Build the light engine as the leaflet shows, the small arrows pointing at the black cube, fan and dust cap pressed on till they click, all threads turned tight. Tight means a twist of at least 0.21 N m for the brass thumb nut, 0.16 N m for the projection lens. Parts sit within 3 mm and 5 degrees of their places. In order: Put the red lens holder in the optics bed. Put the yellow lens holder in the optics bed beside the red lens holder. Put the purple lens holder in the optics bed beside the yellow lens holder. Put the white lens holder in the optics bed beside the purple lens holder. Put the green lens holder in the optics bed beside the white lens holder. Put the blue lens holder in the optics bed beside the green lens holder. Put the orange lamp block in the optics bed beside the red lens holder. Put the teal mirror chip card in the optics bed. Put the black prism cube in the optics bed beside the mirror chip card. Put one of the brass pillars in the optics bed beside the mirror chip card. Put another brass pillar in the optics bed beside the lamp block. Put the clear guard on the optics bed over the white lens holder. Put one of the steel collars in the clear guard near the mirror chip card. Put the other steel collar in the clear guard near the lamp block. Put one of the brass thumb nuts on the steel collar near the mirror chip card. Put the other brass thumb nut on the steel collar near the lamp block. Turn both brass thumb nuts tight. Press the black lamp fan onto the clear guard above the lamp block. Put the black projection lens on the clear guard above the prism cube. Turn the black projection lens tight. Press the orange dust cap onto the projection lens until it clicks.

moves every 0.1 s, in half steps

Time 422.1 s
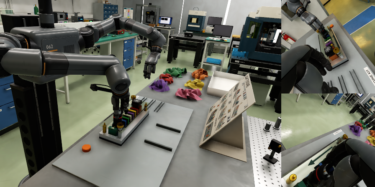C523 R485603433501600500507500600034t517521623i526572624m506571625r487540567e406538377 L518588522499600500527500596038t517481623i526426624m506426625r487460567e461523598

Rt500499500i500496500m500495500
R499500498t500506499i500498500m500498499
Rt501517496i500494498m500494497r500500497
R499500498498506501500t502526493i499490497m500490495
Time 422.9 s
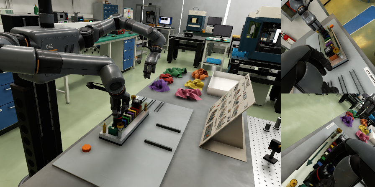C523 R485603433500600500534500594029t516524623i526570624m506569624r487540562e401534375 L518588522499600500527500596038t517481623i526426624m506426625r487460567e461523598

R501502497500582500500t503524493r500500497e458448496
R501502497500572500500
R501500497500566500500r500501497
R499500498500564500500e480490496
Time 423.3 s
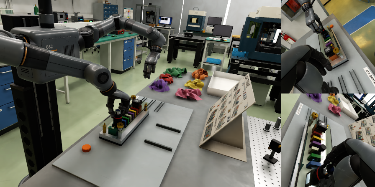C523 R485603433499600500578500562029t516523623i526570624m506569624r487541559e394525374 L518588522499600500527500596038t517481623i526426624m506426625r487460567e461523598

R499502498499562498500
R499502498499564498500r500501499
R499500498500576500500
R500502500500592500500e530522503
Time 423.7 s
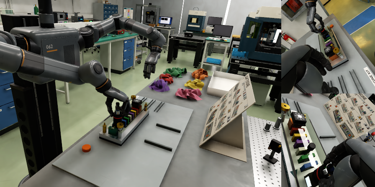C523 R485603433500600500599500517029t516524623i526570624m506569625r487542557e393529373 L518588522499600500527500596038t517481623i526426624m506426625r487460567e461523598

R500502500500600500500
R500500500500602500500
R500500500500600500500e580516530
R500500500498600501500
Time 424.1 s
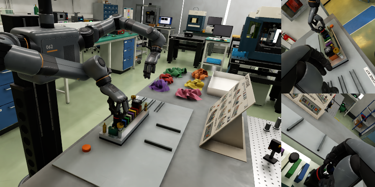C523 R485604433501600501584500446029t516523623i526570624m506569624r487542557e406533377 L518588522499600500527500596038t517481623i526426624m506426625r487460567e461523598

R499502498498602501500e587510549
R499502498498602501500t503521494i499490498m500489496r500501500
R499502498499586503500t501509498i500496499m500496498e563510547
R497502499499566503500t500499500i500501500m500501500r500499500e547490541
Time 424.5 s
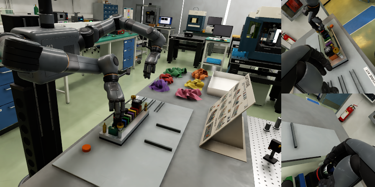C523 R485604433502600500535500406029t516523623i526570624m506568624r486543557e422535387 L518588522499600500527500596038t517481623i526426624m506426625r487460567e461523598

R497502499499540503500r500499500
Rt500499500i500502500m500502500
Rt500499500i500503500m500502500
Rt500496500i500505500m500505500
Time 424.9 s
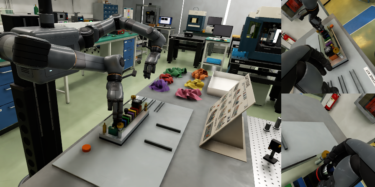C523 R485604433500600500512500401035t516520623i526572624m506571624r487542557e425534390 L518588522499600500527500596038t517481623i526426624m506426625r487460567e461523598

R500500500500482500500t501494500i501506500m500507500r500499505
R501498502500458500500t501495500i500504500r500498506e479486484
R500498500500432500500t501498500r500499508
R499498498502412499500
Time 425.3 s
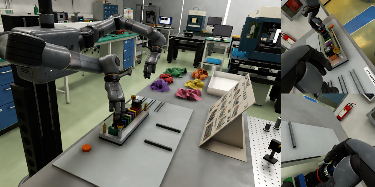C523 R485604433500600500539500408046t517515623i526577624m506577624r487540563e421532386 L518588522499600500527500596038t517481623i526426624m506426625r487460567e461523598

R496500497502402499500t500501500r500500504
R499500498500400500500
R500500500500400500500
R500500500502400499500
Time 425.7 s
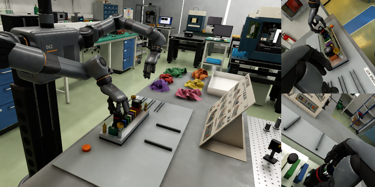C523 R485604433500600500591500458045t517516623i526578624m506578624r487540567e404531376 L518588521499600500527500596038t517481623i526426624m506426625r487460567e461523598

R499500498502400499500e426484477
R499500498502400499500
R499498498502412499500
R502498499502426499500
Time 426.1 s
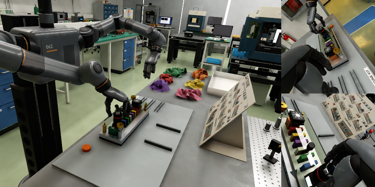C523 R484604433500600499596500528045t517516623i526578624m506578624r487540567e393527373 L518588521499600500527500596038t517481623i526426624m506426625r487460567e461523598

R502498499503434501500
R504498498503438501500
R504498498500440500500
R500500500500440500500e518536496
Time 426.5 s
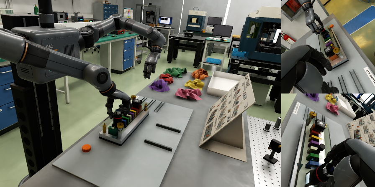C523 R485604432500600500573500568045t517516623i526578624m506578624r487540567e395522376 L518588522499600500527500596038t517481623i526426624m506426625r487460567e461523598

R498500501500432500500t500505500i500496500m500495500e519572488
R497502499500414500500
R500500500501410502500i500496500
R502498504501426502500t500504500i500496500m500495500
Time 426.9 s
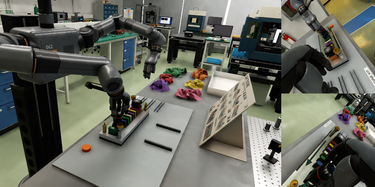C523 R485604432501600500524500597037t517520623i526574624m506573624r487540567e402535375 L518588521499600500527500596038t517481623i526426624m506426625r487460567e461523598

R499500503501450502500m500495500
R498500501500476500500t500503500i500497500m500495500
Rt500499500i500501500m500501500
Rt500509499i500497500m500497499r500500499
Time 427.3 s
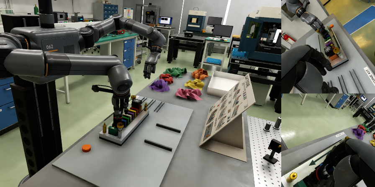C523 R485603433501600501501499600033t517521624i526572624m506570625r487540567e407538377 L518588522499600500527500596038t517481623i526426624m506426625r487460567e461523598

Rt501519496i499492499m500492497r500500497
R500500500498510501500t502526492i499488497m500487495
R500500500498532501500r500500497
R499500498500556500500t503525493i499487497m500486496r500500497
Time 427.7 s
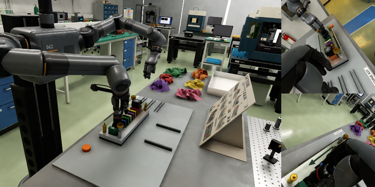C523 R485604433500600500512500599030t516524623i526571624m506569624r487540564e405537376 L518588522499600500527500596038t517481623i526426624m506426625r487460567e461523598

R499500498500578500500t503525493r500500497
R499502498500586500500r500500497e451448491
R499502498499580498500r500500497
R499502498500572500500
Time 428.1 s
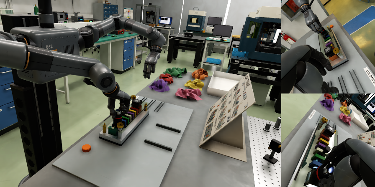C523 R485604433500600500564500577029t517524623i526571624m506569625r487540560e395528374 L518588522499600500527500596038t517481623i526426624m506426625r487460567e461523598

R499502498500566500500r500501498
R499502498500566500500e485498496
R498502501500566500500
R500502500500572500500m500487495r500501499
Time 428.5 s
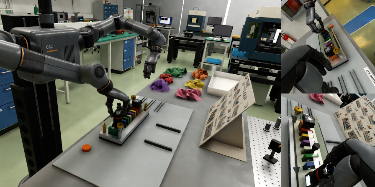C523 R485604433500600500593500537029t516524623i526571624m506569625r487541558e392528373 L518588522499600500527500596038t517481623i526426624m506426625r487460567e461523598

R500502500500586500500
R500502500499596498500e541526506
R500500500500600500500
R500500500498602501500
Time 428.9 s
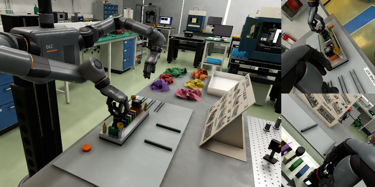C523 R485604433501600501596500471029t516524623i526570624m506569624r487542557e399533374 L518588522499600500527500596038t517481623i526426624m506426625r487460567e461523598

R500502500498602501500e588512537
R500502500498602501500
R500500500499600503500
R500502500499594503500t502516496i499493498m500492497e571508548
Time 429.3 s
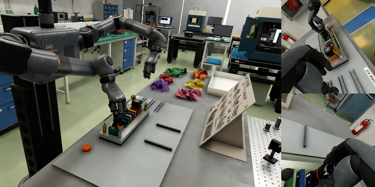C523 R485604433501600501551501414029t516523623i526570624m506568624r487542557e417537383 L518588522499600500527500596038t517481623i526426624m506426625r487460567e461523598

R500502500497578504500t500503500i500499500m500499500
R499502498497554504500t500499500i500501500m500501500e538504532
R497502499499526503500t500499500i500502500m500501500
Rt501499500i500502500m500502500
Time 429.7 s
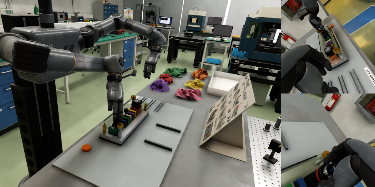C523 R485604433501600500512500401033t515521624i526571624m506570625r487542557e425537389 L518588522499600500527500596038t517481623i526426624m506426625r487460567e461523598

Rt501498500i500503500m500503500
R500498500500492500500t501494500i501506500m500507500r500499503
R500498500500472500500t501494500i500505500r500499505
R500498500500446500500t501496500i500503500r500499505
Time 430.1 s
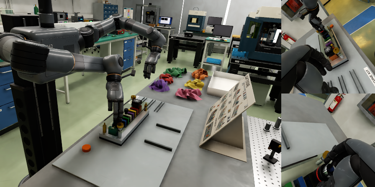C523 R485604433501600500516500401041t516517624i526576624m506575625r487541559e423537388 L518588522499600500527500596038t517481623i526426624m506426625r487460567e461523598

R499500498500422500500t500499500r500499506e447480461
R499500498500408500500t500501500
R499498498500402500500r500500504
R500498500502400499500e412484454
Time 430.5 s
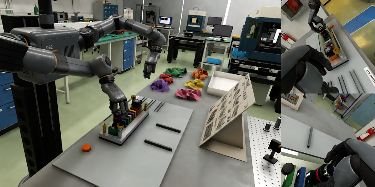C523 R485604433500600500575500434045t517516624i526578624m506577625r487540566e411534379 L518588522499600500527500596038t517481623i526426624m506426625r487460567e461523598

R499500498502400499500r500500501
R499500498502400499500
R498500501502400499500e436482483
R500500500502406499500
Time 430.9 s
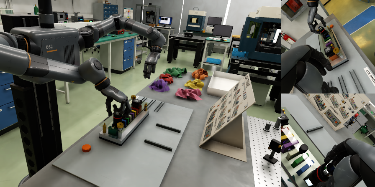C523 R484604433500600500600500502045t517516624i526578624m506577625r487540567e395530373 L518588521499600500527500596038t517481623i526426624m506426625r487460567e461523598

R502498499502416499500
R501500497502428499500
R504498498502434499500
R504498498500436500500
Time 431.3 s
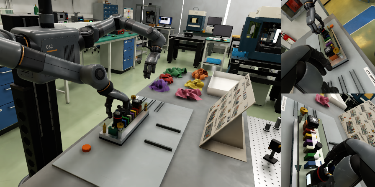C523 R485604433500600500583500555045t517516624i526578624m506577625r487540567e393524374 L518588522499600500527500596038t517481623i526426624m506426625r487460567e461523598

R502498499500438500500e522508505
R501500502501434502500t500504500i500497500m500496500e521552494
R498500501501420502500t500505500i500495500m500495500e533576495
R497500499501412502500t500505500m500495500
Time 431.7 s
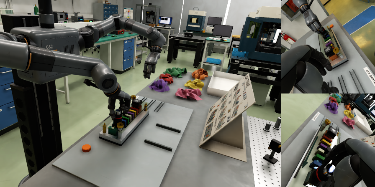C523 R485604433501600500546500589040t517518624i526575624m506574625r487540567e398532374 L518588522499600500527500596038t517481623i526426624m506426625r487460567e461523598

R498498501500422500500t500504500i500496500m500495500
R499500503500442500500t500504500i500499500m500495500
R499500503501470502500t500504500i500501500m500499500
Rt500506499i500498500m500498499
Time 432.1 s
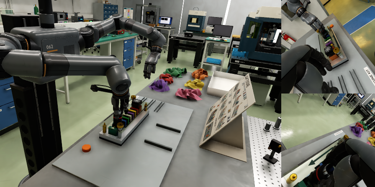C523 R485604433501600501504499600033t517521624i526573625m506570625r487540567e406539376 L518588522499600500527500596038t517481623i526426624m506426625r487460567e461523598

Rt501516496i499493499m500494498r500500497
Rt502525493i499488498m500489496
R500500500498506501500t503531489i499485496m500485494r500500497
R500500500498526501500t503531489i499485496m500484494r500500497
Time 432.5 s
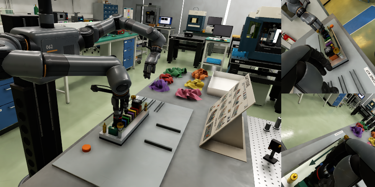C523 R485604433500600501506499600029t517524623i526571624m506570624r487540564e406539376 L518588521499600500527500596038t517481623i526426624m506426625r487460567e461523598

R500500500499550498500t503524493i499489497m500488496r500500497e464478486
R500500500499574498500r500500497
R499502498498586501500t503526491i499488497m500487495r500500497e450454489
R499502498500580500500t503530489i499486496m500485494e461448497
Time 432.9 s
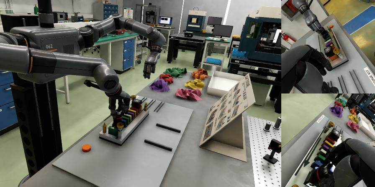C523 R485604433500600500553500585029t517524623i526571624m506569624r487540560e397532374 L518588522499600500527500596038t517481623i526426624m506426625r487460567e461523598

R501502497500572500500t504533488i499484496m500484494r500501497
R500500500500568500500
R500500500500566500500e485498496
R500502500502568499500r500501499
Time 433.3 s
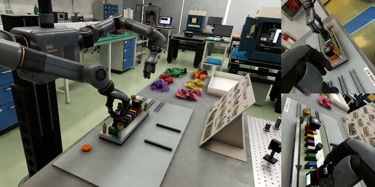C523 R485604433500600500587500549029t517524623i526570624m506569624r487541557e392527373 L518588522499600500527500596038t517481623i526426624m506426625r487460567e461523598

R500500500499572498500
R500500500499584498500
R502502499500596500500e541524506
R502500499500600500500
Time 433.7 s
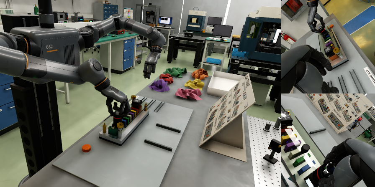C523 R485604433500600501600500499029t517525623i526570624m506569624r487542557e396533373 L518588522499600500527500596038t517481623i526426624m506426625r487460567e461523598

R502500499498600501500
R502500499498600501500e588514537
R501500497498600501500
R501502497498600501500e582514549
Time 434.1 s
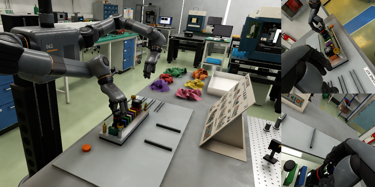C523 R485604433501600501573500432029t517524623i526570624m506569624r487542557e412536380 L518588522499600500527500596038t517481623i526426624m506426625r487460567e461523598

R499502498499594503500t503522493i499490497m500489496e571510549
R499500498499578503500t501505499i500498500m500498500e554504542
R499502498497556504500t500499500i500501500m500501500
R499500498499530503500t500499500i500502500m500502500
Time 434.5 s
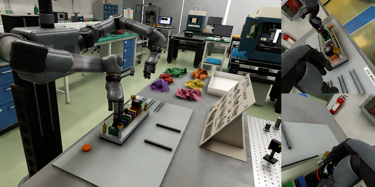C523 R485604433501600501520500402031t517523623i526571624m506570624r487542557e424538389 L518588522499600500527500596038t517481623i526426624m506426625r487460567e461523598

Rt500499500i500502500m500502500
Rt500499500i500503500m500503500
R499500498500492500500t500493500i501507500m500507500r500499502
R500500500500472500500t501493500i501506500m500505500r500499505
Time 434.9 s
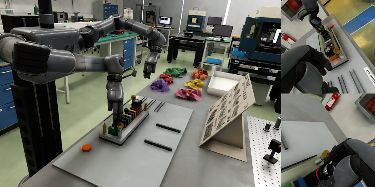C523 R485604433500600500513500401038t516519624i526575624m506574624r487542557e424538389 L518588522499600500527500596038t517481623i526426624m506426625r487460567e461523598

R500500500500448500500i500503500r500499505e471484477
R499500498500422500500t500499500m500501500r500499506
R497498499500406500500t500501500r500499505
R497500499502400499500e418482451
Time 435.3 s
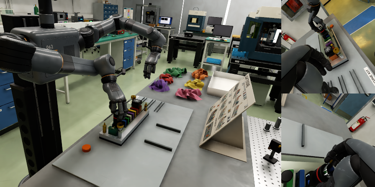C523 R485604433500600500561500421046t517515624i526578624m506577624r487540564e415535382 L518588522499600500527500596038t517481623i526426624m506426625r487460567e461523598

R499500498502398499500r500500502
R500498500502398499500r500500501
R500500500502398499500e422484474
R500500500502398499500
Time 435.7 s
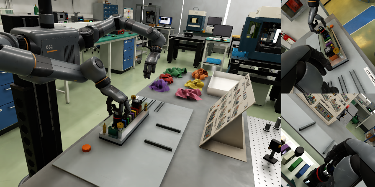C523 R485604433499600500599501485046t517516624i526578624m506577624r487540566e398531374 L518588521499600500527500596038t517481623i526426624m506426625r487460567e461523598

R499498498502402499500
R502498499502418499500
R504498498502430499500
R502498499502436499500
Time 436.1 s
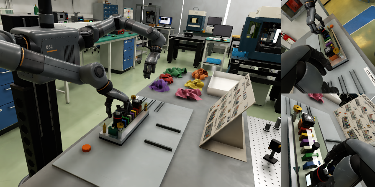C523 R485604433500600499589500546046t517516624i526578624m506577624r487540566e392526374 L518588521499600500527500596038t517481623i526426624m506426625r487460567e461523598

R502498499502438499500
R502498499500440500500e521512503
R500500500500438500500t500501500i500499500m500499500e522546496
R498502501501426502500t500505500i500496500m500495500
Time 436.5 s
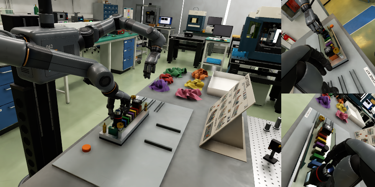C523 R485604433501600500559500581045t517516624i526578624m506577624r487540566e396528374 L518588522499600500527500596038t517481623i526426624m506426625r487460567e461523598

R500500500501410502500i500496500
R501498502501412502500t500505500i500495500m500495500
R499500503501430502500t500504500i500496500m500495500
R499500503500456500500t500504500i500496500
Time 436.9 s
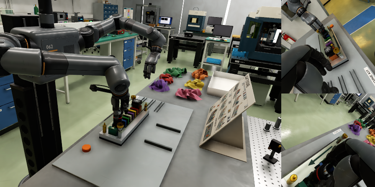C523 R485604433501600501504499600035t517521624i526573624m506571624r487540566e407537377 L518588522499600500527500596038t517481623i526426624m506426625r487460567e461523598

Rt500499500i500496500m500495500
Rt500502500i500499500m500499500
Rt501517496i500494499m500494498r500501499
Rt503531491i499488497m500488495r500500497
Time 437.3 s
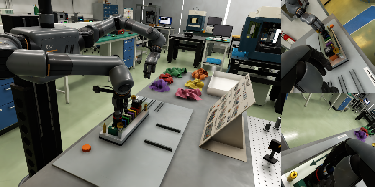C523 R485604433501600501496499600032t517521624i526571625m506569625r487540566e408538378 L518588522499600500527500596038t517481623i526426624m506426625r487460567e461523598

R499500498498516501500t504536487i499483495m500484493
R499500498498540501500r500500497
R497500499500566500500t504535487i498481495m500482493r500500497e451472482
R499502498500588500500r500500497
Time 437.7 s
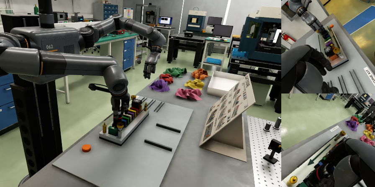C523 R485604433500600500524500597029t516524623i526570624m506569624r487540562e403535375 L518588522499600500527500596038t517481623i526426624m506426625r487460567e461523598

R499502498500588500500r500500497e449444492
R499500498499576498500r500500497
R499502498499568498500
R499502498500566500500r500501498e474498493
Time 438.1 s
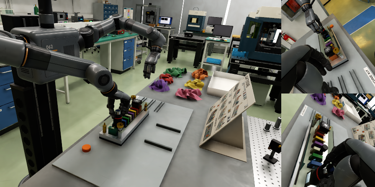C523 R485604433500600500574500567029t516524623i526570625m506568624r487540559e394526374 L518588522499600500527500596038t517481623i526426624m506426625r487460567e461523598

R498502501500566500500e480534487
R498502501500568500500e483558484
R499502498500576500500r500501499e493574486
R499502498500592500500
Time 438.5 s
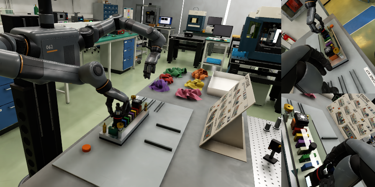C523 R485604433500600501595500530029t515524623i526570625m506569624r487541558e391536372 L518588521499600500527500596038t517481623i526426624m506426625r487460567e461523598

R499502498499594498500
R499500498497578499500t508535487r500501499
R499500498498554501500
hold
